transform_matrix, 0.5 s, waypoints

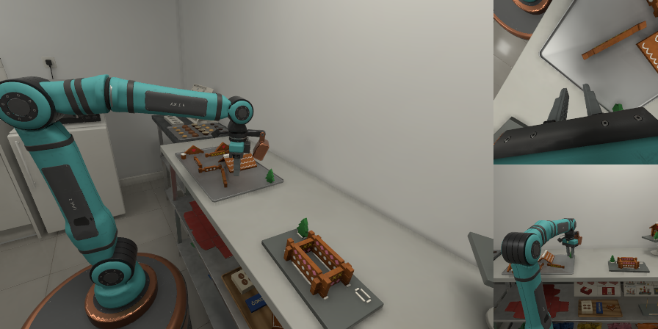R 443 -266 99, 0 -1 -100, 82 57 -1, 28. Camera -132 -738 473, 73 54 -42, 62 -79 5
matrix: -0.568 0.823 -0.001 0.443 0.823 0.568 -0.010 -0.266 -0.008 -0.006 -1.000 0.099; gripper: 0.028

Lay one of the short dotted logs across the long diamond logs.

matrix: -0.897 0.443 -0.002 0.500 0.443 0.897 0.000 -0.070 0.002 -0.001 -1.000 0.069
